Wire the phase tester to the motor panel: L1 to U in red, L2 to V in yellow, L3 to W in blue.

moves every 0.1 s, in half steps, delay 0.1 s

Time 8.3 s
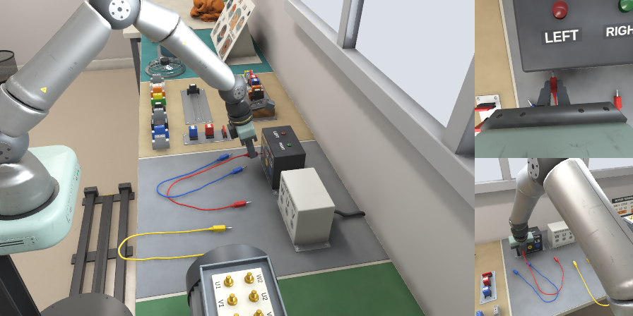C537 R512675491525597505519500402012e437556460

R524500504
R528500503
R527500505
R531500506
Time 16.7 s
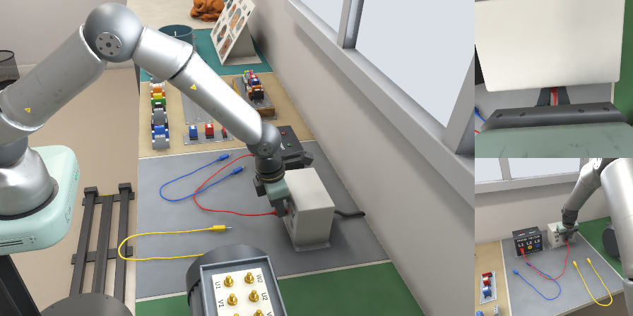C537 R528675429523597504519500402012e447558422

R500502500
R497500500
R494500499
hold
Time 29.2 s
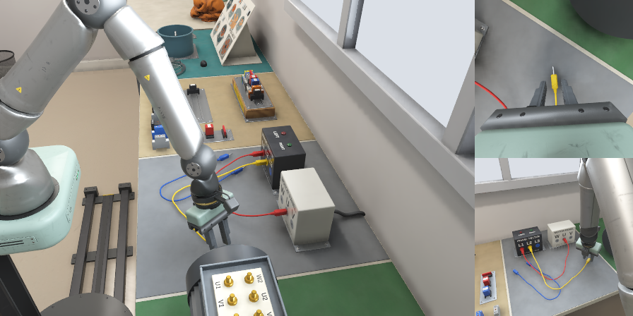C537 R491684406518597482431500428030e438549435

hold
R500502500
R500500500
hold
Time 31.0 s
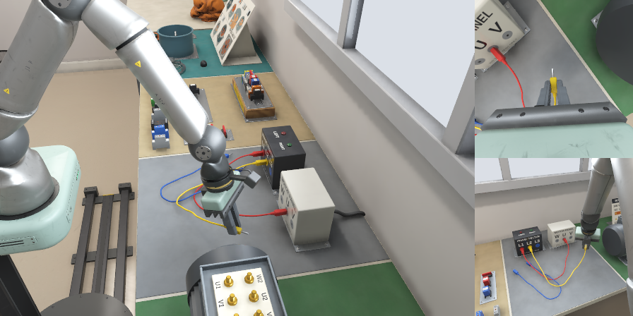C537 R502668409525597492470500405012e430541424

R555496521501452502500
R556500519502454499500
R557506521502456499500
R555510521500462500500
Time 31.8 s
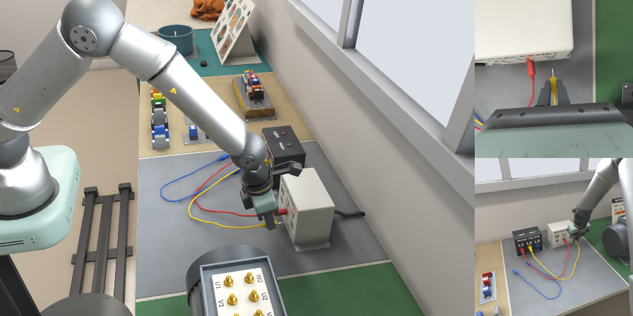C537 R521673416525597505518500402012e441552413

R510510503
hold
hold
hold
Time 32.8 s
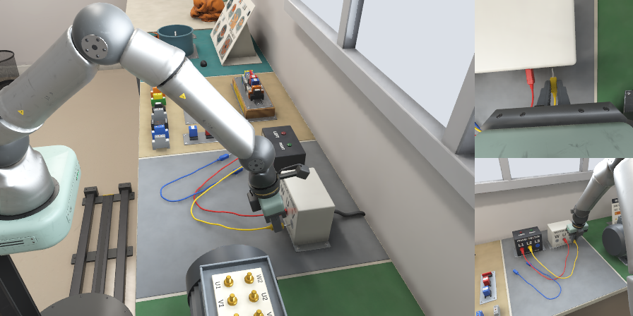C537 R525675417525597505518500402012e445556414

R521498504
R528500503
R528500503
R527500505500500497500
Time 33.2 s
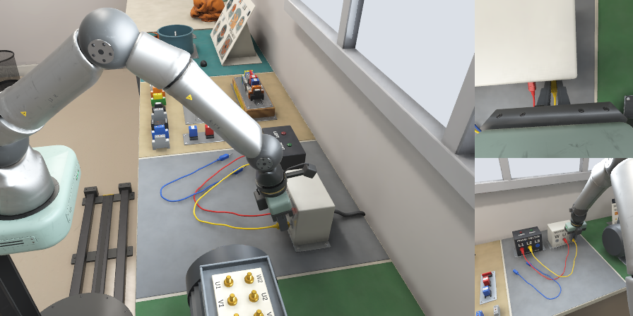C537 R528675418524597505519500402012e446558414

R529502505
R525500503
hold
R511500501
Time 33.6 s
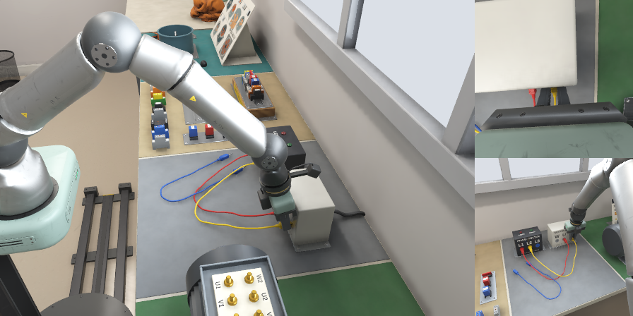C537 R530675418522597505519500402012e447560415

R499500498
R496500498
hold
hold
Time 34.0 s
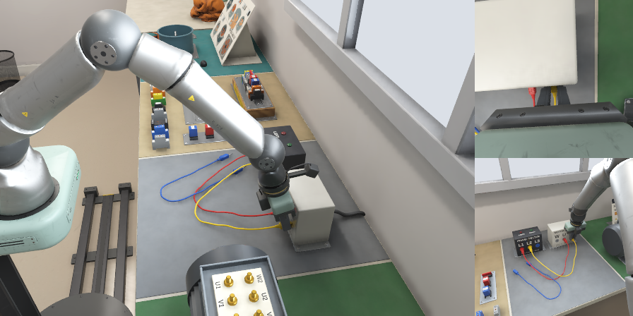C537 R530675418525597505519500402012e446559414

R500500500500500500500
hold
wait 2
R500500500500500500510
R500500500500500500509
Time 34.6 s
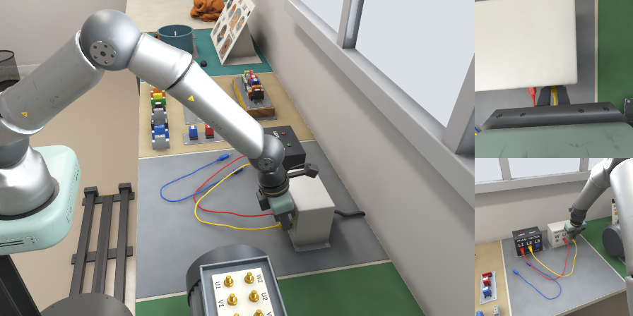C537 R530675418525597505519500402012e447559414

hold
hold
R496490501
R485470504
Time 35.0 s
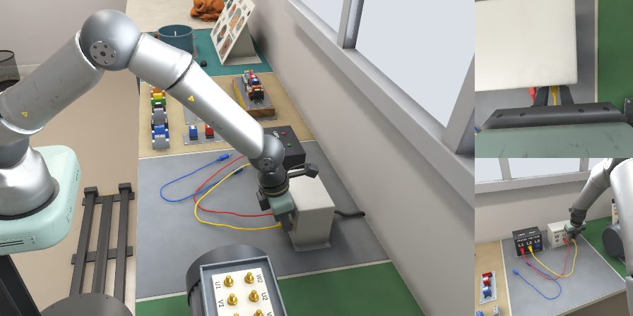C537 R529674418525597505519500402021e446558414

R474458518498498501500
R465468543498492501500
R459484568500486500500
R455494584500480500500
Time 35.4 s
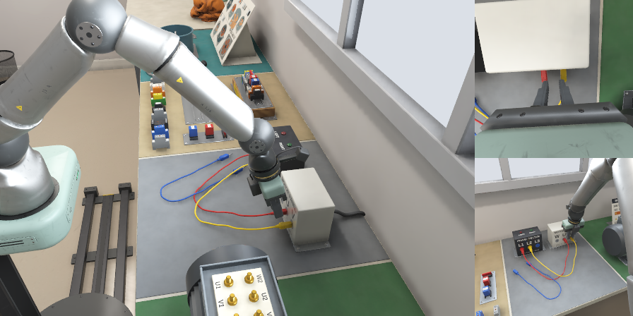C537 R523668425525597505523499403021e441552417

R451498592500476500500
R450500595501474502500
R452500594501472502500
R450500595500472500500
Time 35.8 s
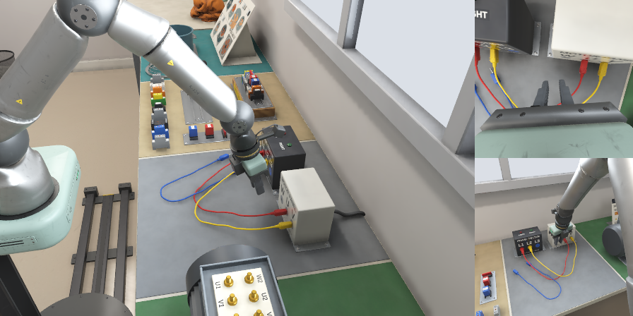C537 R512667445523597510541500409021e437547424

R450500595500472500500
R452500594500474500500
R454502587500478500500
R463502573500482500500
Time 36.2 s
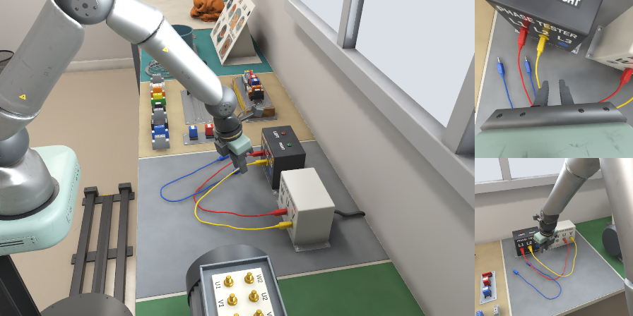C537 R500667469521597515560499420021e433544433

R474510554501488502500
R487526541501494502500
R497536528500496500500
R502536516
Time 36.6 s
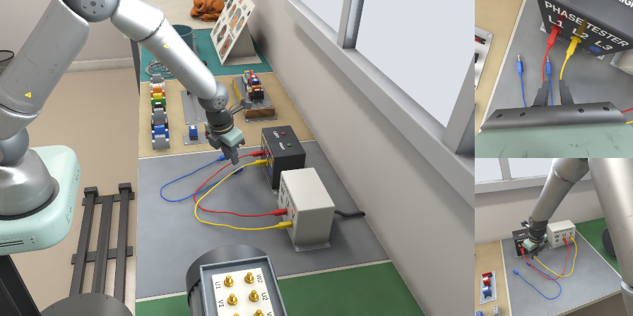C537 R496671478519597516565500424021e433545438

R505528506
R502516503
hold
hold
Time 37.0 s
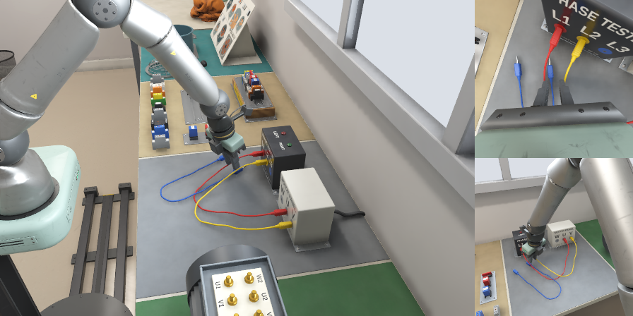C537 R497676480519597516565500424021e437549440

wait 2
R504516502
R509530508
R511528514
R509518518
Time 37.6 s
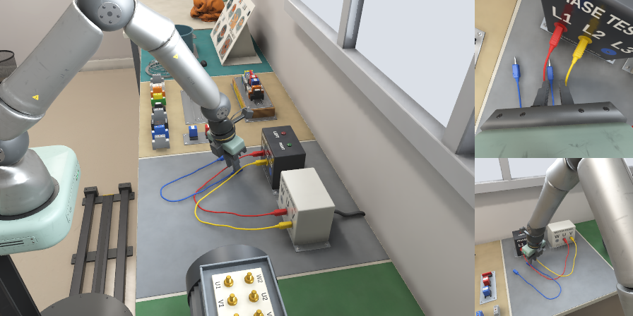C537 R498679481519597517565500424021e439551442

R509514518
R508514517
R506516511
R504518505
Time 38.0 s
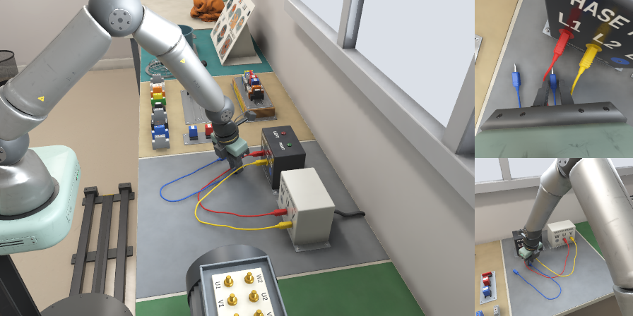C537 R500683484519597516565500424021e442555445

R501514502
R500506500
hold
hold
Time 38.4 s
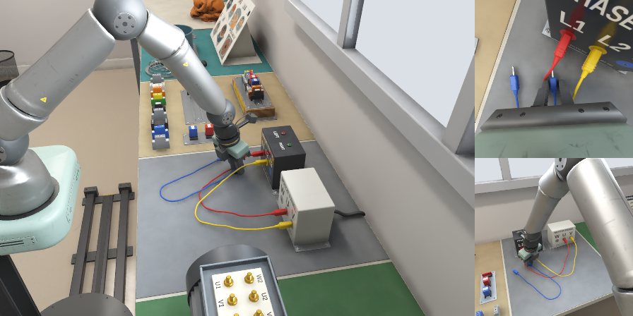C537 R501686485520597517565500424021e443557446

R497502500500500500479
hold
hold
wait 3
R501488489
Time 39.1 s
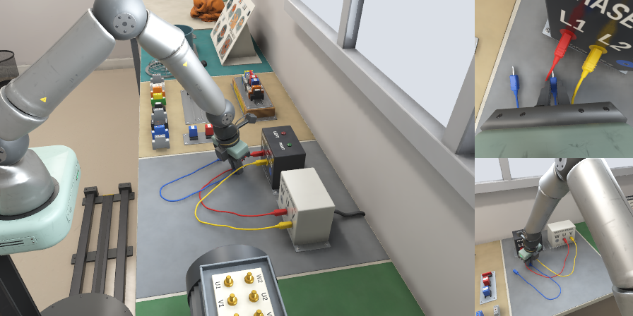C537 R501686485520597517565500424012e443557446

R501472479
R498456481
R492446486501502502500
R493440485501514502500
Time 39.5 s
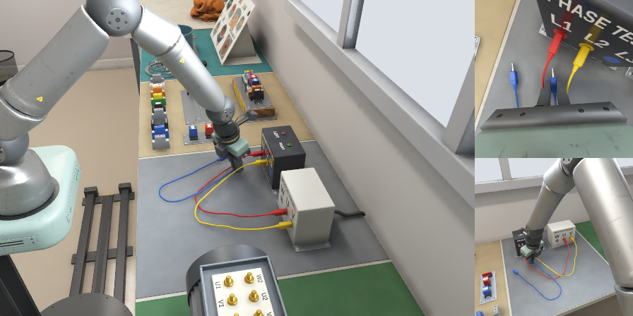C537 R500678482520597517565500424012e439551441

R501444479500528500500
R515460470500538500500
R530480461500544500500
R542494457500546500500
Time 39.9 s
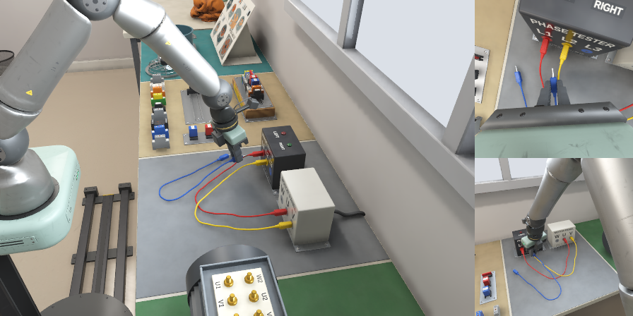C537 R502668476523597512546501411012e432545442

R543506461500544500500
R533524471498530501500
R522536485500514500500
R520532497499506498500
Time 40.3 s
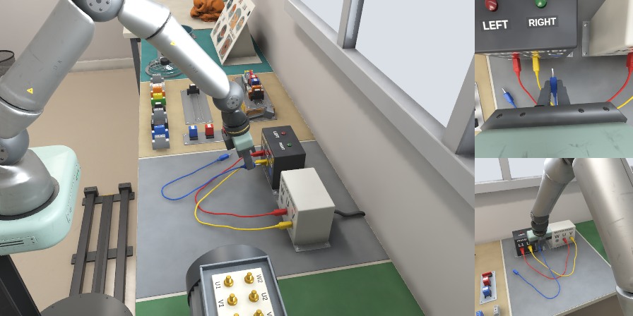C537 R509670469525597506521501402012e435548445

R518520501
R510510503500500500500
hold
hold
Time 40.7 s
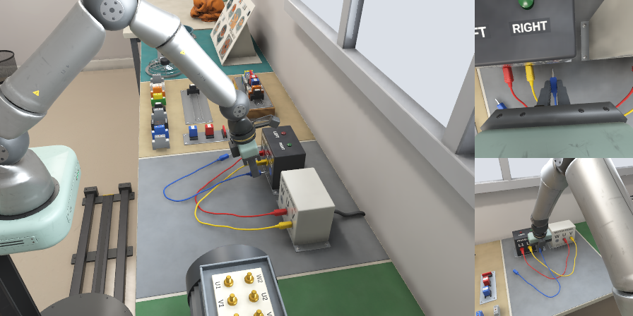C537 R513675468525597505518500402012e439552447

hold
hold
R506498501
R510498503
R512498503
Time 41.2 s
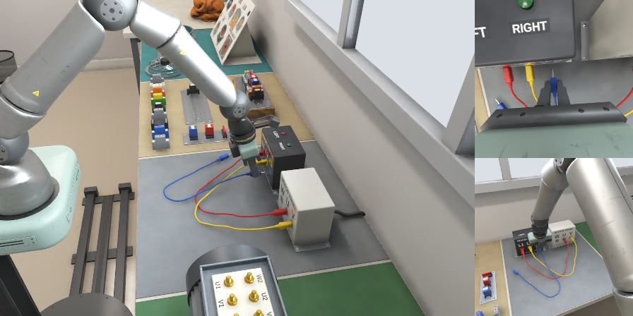C537 R513675468525597505518500402012e439553447

R515500503
R518500504
R521500504
R524500504
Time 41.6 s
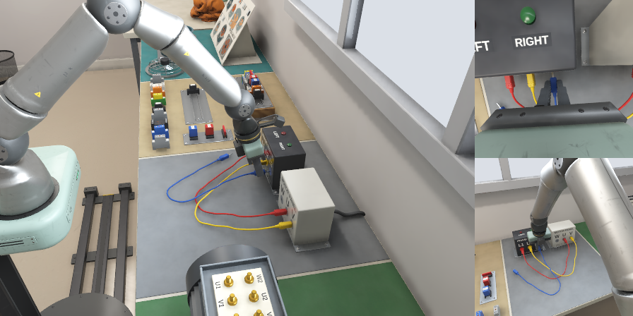C537 R517675469525597505518500402012e441555447

R527500505
R527500505500500497500
R528500506
R525500506
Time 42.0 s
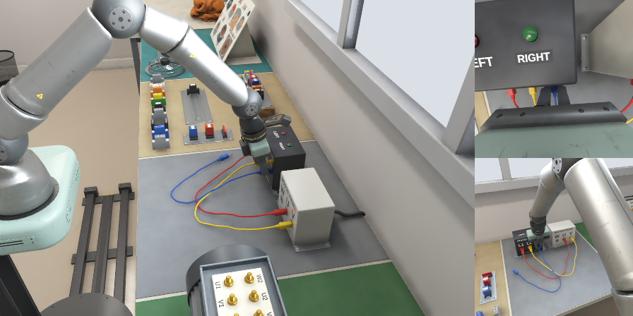C537 R520675470524597505518500402012e442557447

R524500504
R511500501
R500500500
R497500500
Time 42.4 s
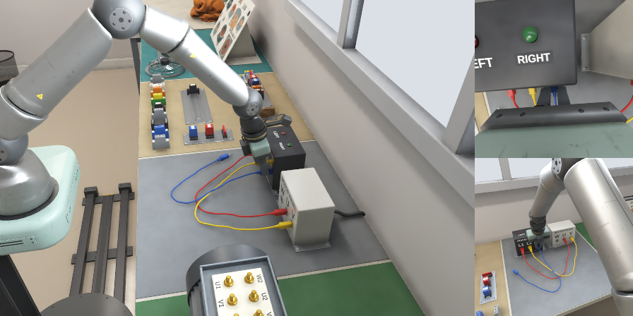C537 R520675470524597504518500402012e442557447

hold
hold
R500500500
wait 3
R500500500500500500518
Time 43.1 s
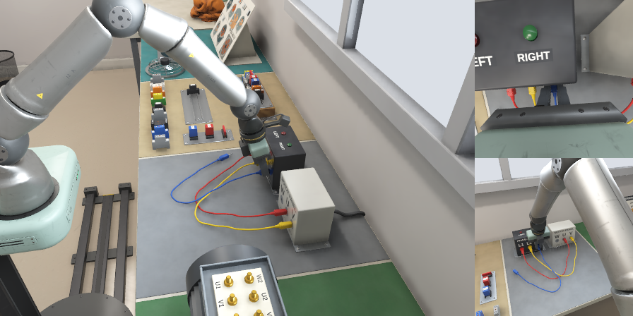C537 R520675470526597505518500402012e442556448

hold
hold
hold
R496492501
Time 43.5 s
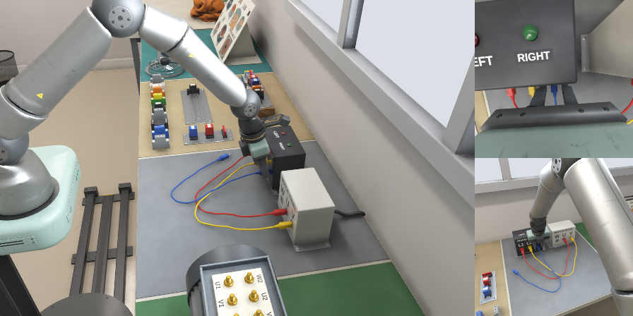C537 R520675470526597505518500402030e442556448

R487474503
R475462510500496500500
R459466525500492500500
R448478541500486500500
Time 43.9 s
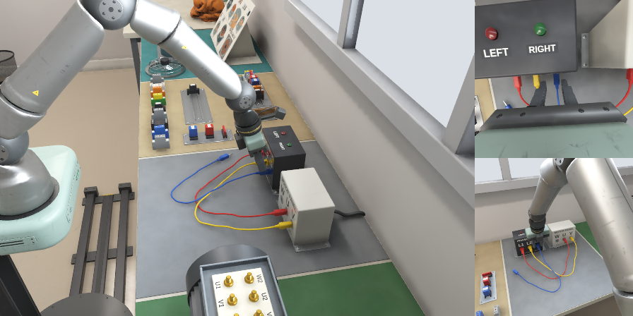C537 R514668472526596506521500402030e436550448

R438490554498476501500
R434498562498470501500
R431500565500468500500
R431502565500468500500
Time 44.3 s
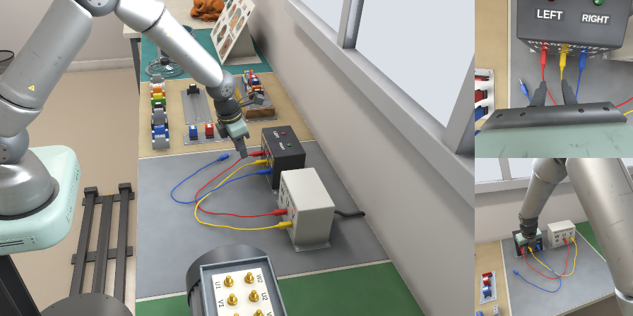C537 R502667484524597510539499408030e431546450

R436504561500470500500
R445512556501474502500
R461528544501480502500
R478538533500488500500
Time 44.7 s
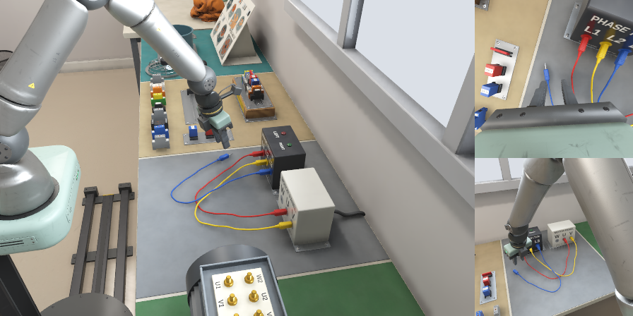C537 R489669497521597515558500418030e427544453

R495538519
R503526508
hold
R500502500
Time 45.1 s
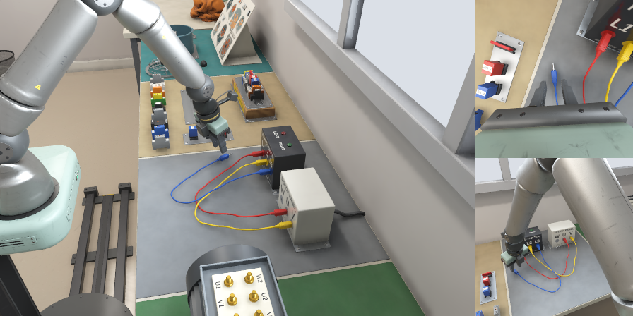C537 R487676500521597515560500420030e430548457

hold
hold
hold
R505514503
R509528505
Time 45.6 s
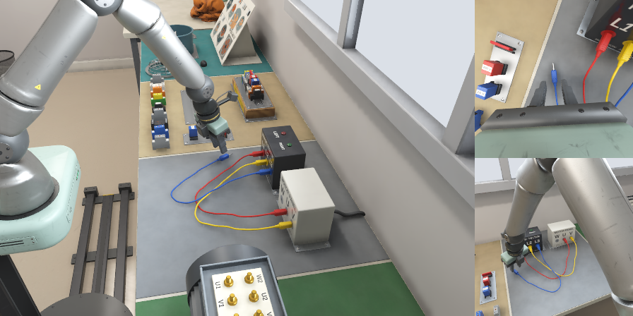C537 R487676500521597516560500420030e430548457

R509534505
R509530505501498502500
R508528504
R505522503500500500500
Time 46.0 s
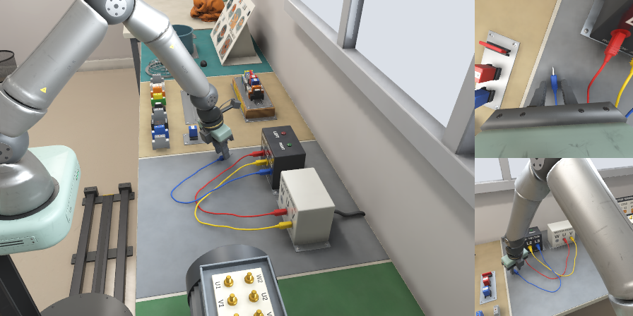C537 R490684502520597516561501421030e436555459

R500512503
R500504500
hold
hold
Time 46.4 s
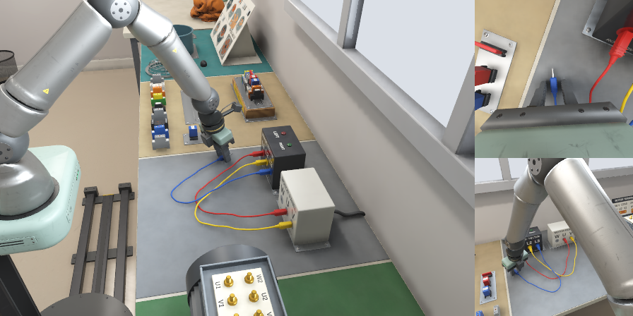C537 R490686502520597516561500421030e436556460

R500500500500500500470
hold
hold
hold
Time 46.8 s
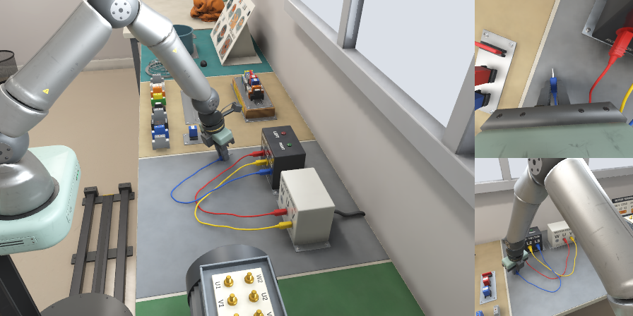C537 R490686502520597516561500421012e436556460

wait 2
R504478492
R508454484500502500500
R510438474500506500500
R516434465500510500500
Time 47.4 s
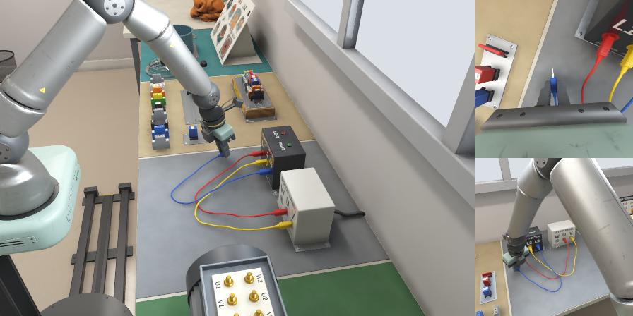C537 R491679499520597516560500420012e434552457

R521442453500512500500
R526456439498514501500
R532476424498518501500
R535492411500520500500
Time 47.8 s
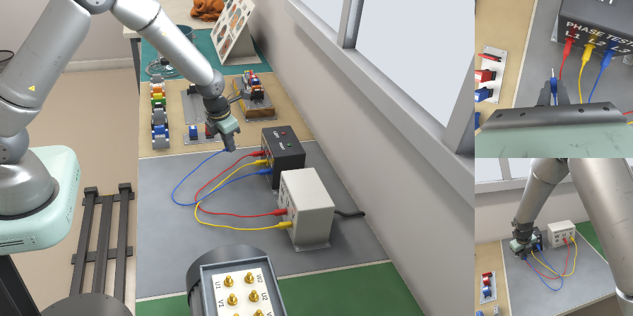C537 R496667488522597513551500414012e430545449

R537500405500522500500
R538500406500522500500
R538500406500522500500
R536500407499520498500
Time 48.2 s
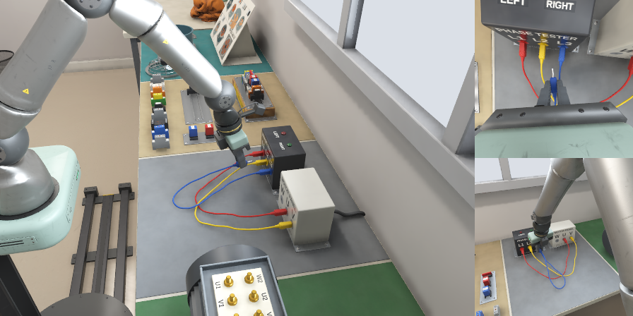C537 R504667467524597510536500407012e432544441

R536500407499518498500
R536500410500518500500
R532504421500514500500
R524508437500510500500
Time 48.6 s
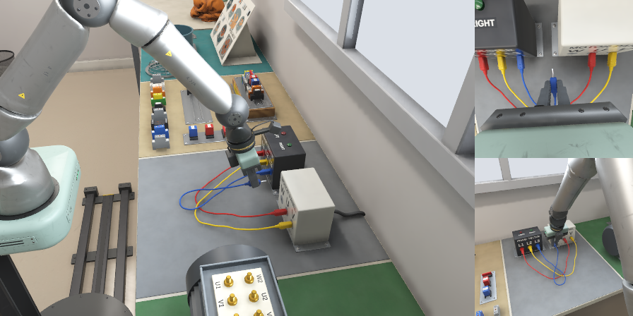C537 R512667446525597506522500403012e435546432

R519522462
R515538480499504498500
R516532495499502498500
R517520502
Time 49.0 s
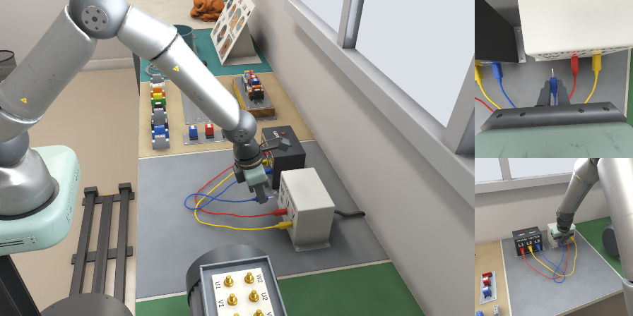C537 R516673439525597505518500402012e439550428

R512510503
hold
hold
hold
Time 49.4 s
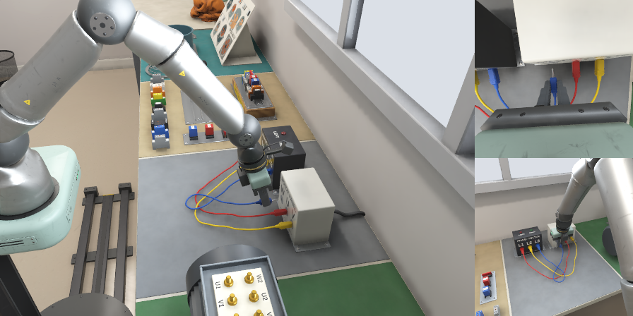C537 R519675439526597505519500402012e442552428

hold
R504498499501500502500
R510498500
R512500503500500503500
R514500504
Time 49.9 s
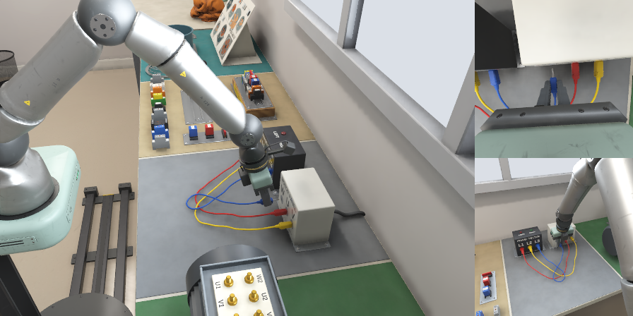C537 R520675439525597505519500402012e443553428

R518502504
R521500504
R524500504
R529500505
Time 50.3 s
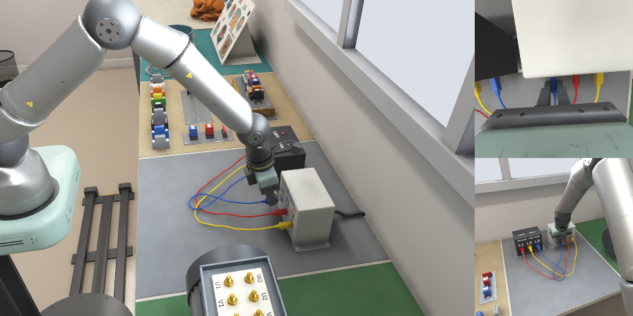C537 R523675440523597505519500402012e444555429

R527500505
R532500505
R532500505
R524500504
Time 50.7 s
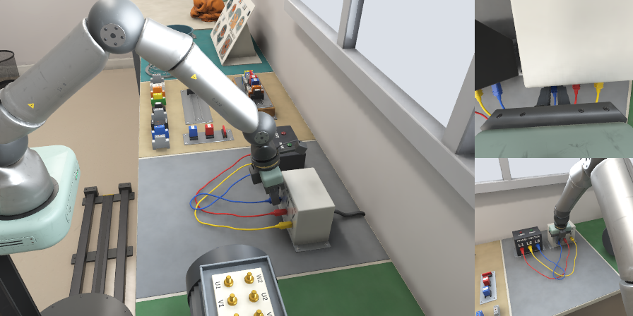C537 R525675440521598504519500402012e446558429

R511500501
R500500500
R497500500
R494498499
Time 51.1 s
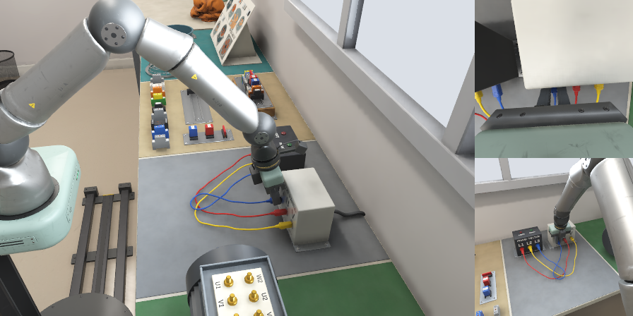C537 R526675440523597505519500402012e446557429

hold
hold
R500500500500500500500
hold
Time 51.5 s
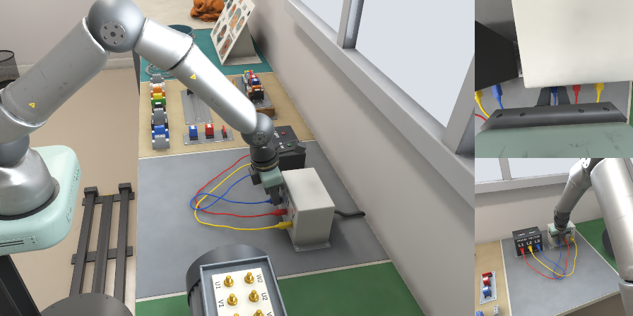C537 R526675440524597505519500402012e445556429

hold
hold
R500500500500500500518
hold
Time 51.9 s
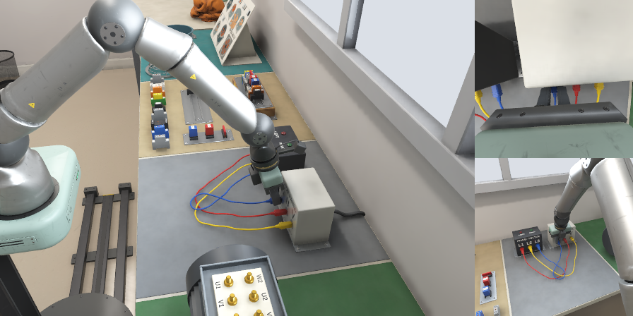C537 R526675440524597505519500402012e445556429

hold
hold
R497490500
R489470499
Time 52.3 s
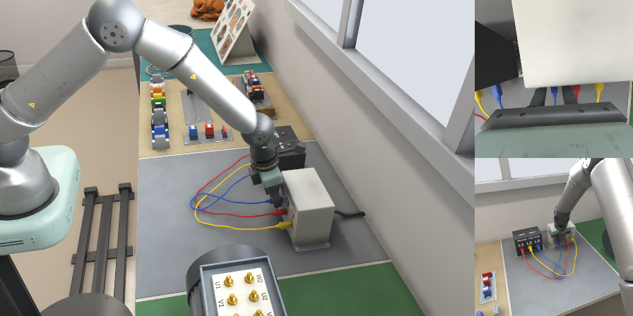C537 R525675440524597505519500402030e445556429

R481450495
R473436495
R462432494
R447434491
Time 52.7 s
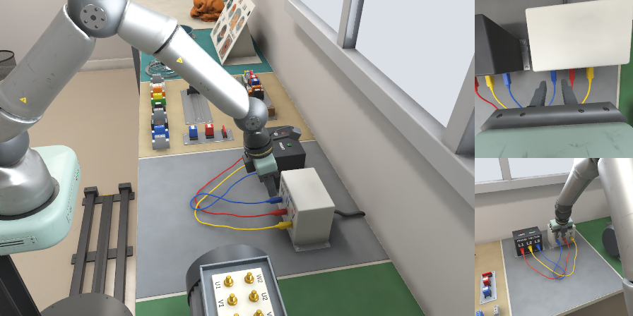C537 R520663439525597505519500402030e439549428

R439440487
R439450487
R446462489
R459474494
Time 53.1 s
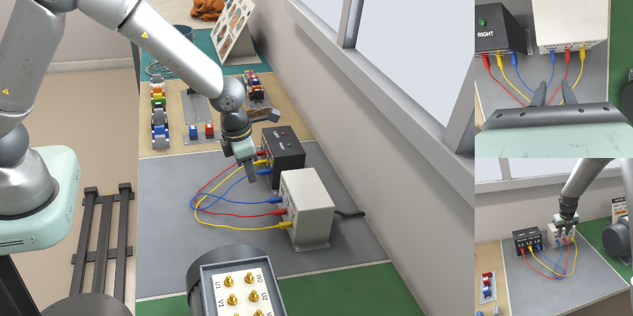C537 R507650437525597505518500402030e425538426

R476484496
R490492497
hold
hold
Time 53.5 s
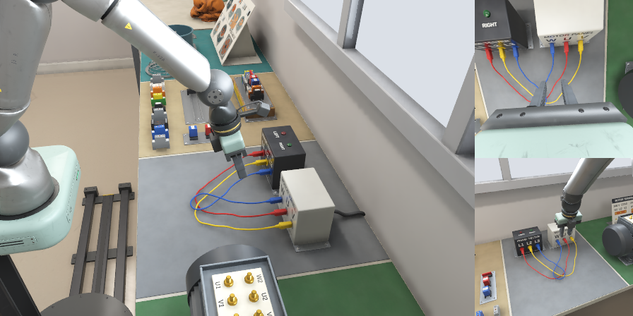C537 R503647436524597505519500402030e418534426

hold
hold
hold
hold
